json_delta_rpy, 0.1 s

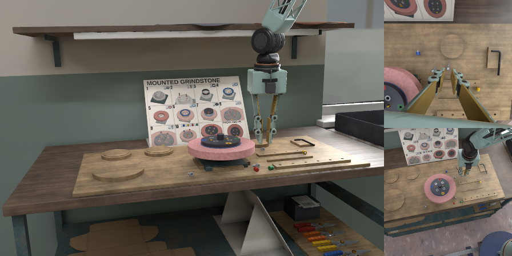R 662 320 69, 6 -1 -100, -16 -99 0, 21. Base. Camera -508 852 381, 95 -21 -21, -23 -97 -3

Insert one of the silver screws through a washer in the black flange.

{"arm": {"position": {"x": -0.5, "y": -0.1, "z": 0.3}, "rotation": {"roll": 0.2, "pitch": 0.8, "yaw": 0.1}}}
